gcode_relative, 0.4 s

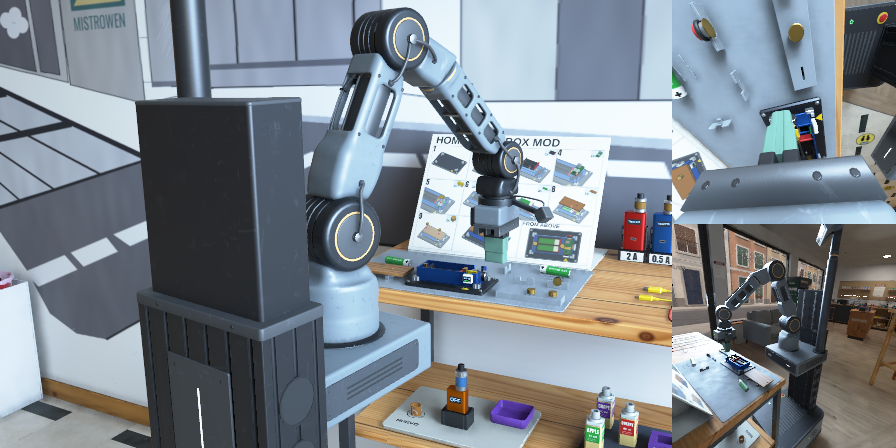R 438 -84 920, 0 0 -100, -100 -8 0, 0. Base. Camera -756 -711 1281, 74 64 -21, 65 -76 -3

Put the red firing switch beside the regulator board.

G91 G1 X37.4 Y-37.5 Z1.5 A0.0 B0.1 C-34.7 S25.5
